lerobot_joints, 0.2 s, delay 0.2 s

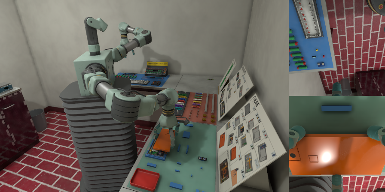R joints 91 65 -107 119 -125 90 -8, 404 -334 858, 1 0 -100, -80 -59 0, 105, tips 0 -60 147, 51 28 147, -55 32 146. L joints 109 24 63 108 22 128 86, 164 587 1123, 0 0 -100, 0 -100 0, 142, tips 0 82 147, 71 -41 147, -71 -41 147. Torso joints 349. Base. Camera 281 -1075 1450, 2 91 -42, 100 -4 -6
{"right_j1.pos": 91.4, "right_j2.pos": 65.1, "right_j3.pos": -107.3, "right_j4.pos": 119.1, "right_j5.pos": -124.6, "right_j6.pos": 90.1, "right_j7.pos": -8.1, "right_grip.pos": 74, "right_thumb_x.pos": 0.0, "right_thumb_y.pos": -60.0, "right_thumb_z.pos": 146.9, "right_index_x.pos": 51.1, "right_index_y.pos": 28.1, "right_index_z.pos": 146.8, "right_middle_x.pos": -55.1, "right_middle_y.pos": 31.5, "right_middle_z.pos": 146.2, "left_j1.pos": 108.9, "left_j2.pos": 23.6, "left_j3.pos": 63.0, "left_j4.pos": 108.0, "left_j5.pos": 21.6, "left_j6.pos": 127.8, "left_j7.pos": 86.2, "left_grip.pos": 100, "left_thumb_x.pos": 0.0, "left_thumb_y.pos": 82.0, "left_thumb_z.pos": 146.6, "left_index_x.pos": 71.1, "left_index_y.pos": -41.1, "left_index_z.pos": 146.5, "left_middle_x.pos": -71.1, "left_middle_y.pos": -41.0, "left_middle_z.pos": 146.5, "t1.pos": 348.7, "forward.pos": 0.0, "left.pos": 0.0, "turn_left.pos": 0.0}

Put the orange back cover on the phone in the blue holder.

{"right_j1.pos": 89.5, "right_j2.pos": 67.6, "right_j3.pos": -107.9, "right_j4.pos": 124.4, "right_j5.pos": -127.3, "right_j6.pos": 89.4, "right_j7.pos": -4.7, "right_grip.pos": 64, "right_thumb_x.pos": 0.0, "right_thumb_y.pos": -57.0, "right_thumb_z.pos": 147.0, "right_index_x.pos": 46.8, "right_index_y.pos": 27.8, "right_index_z.pos": 147.1, "right_middle_x.pos": -47.5, "right_middle_y.pos": 27.5, "right_middle_z.pos": 146.7, "left_j1.pos": 108.9, "left_j2.pos": 23.6, "left_j3.pos": 63.0, "left_j4.pos": 107.9, "left_j5.pos": 21.6, "left_j6.pos": 127.8, "left_j7.pos": 86.3, "left_grip.pos": 100, "left_thumb_x.pos": 0.0, "left_thumb_y.pos": 82.0, "left_thumb_z.pos": 146.6, "left_index_x.pos": 71.1, "left_index_y.pos": -41.1, "left_index_z.pos": 146.5, "left_middle_x.pos": -71.1, "left_middle_y.pos": -41.0, "left_middle_z.pos": 146.5, "t1.pos": 348.7, "forward.pos": 0.0, "left.pos": 0.2, "turn_left.pos": 0.0}
